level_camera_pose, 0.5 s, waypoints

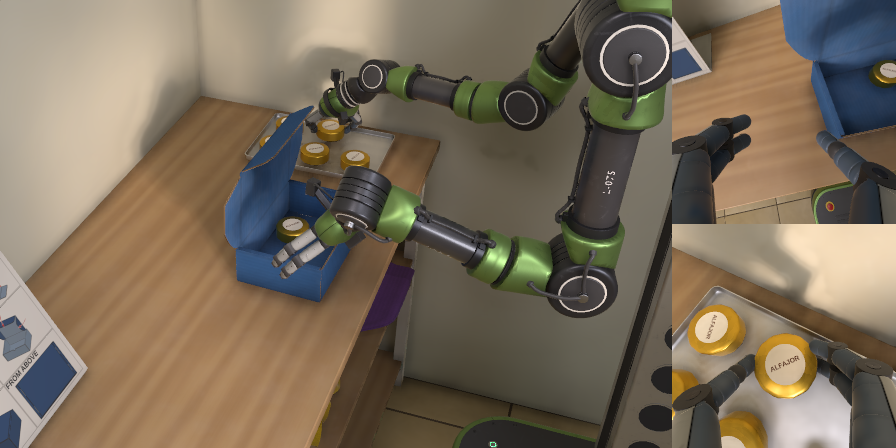R 25 1060 1853, -16 82 55, 96 0 27, 56, tips 0 -36 145, 12 35 146, -12 38 147. L -26 932 1192, -58 79 20, 57 21 80, 71, tips 0 45 145, 12 -44 147, -12 -44 146. Base. Camera 1094, 2 59 81, 100 -4 0
R506765713484582555596500527056t500500500i500500500m500500500 L493733548442579520557521580071t500500500i500500500m500500500 B500500500

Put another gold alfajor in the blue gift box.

R509751694475581553590500544042t500511498i500492499m500488498 Lm500499500
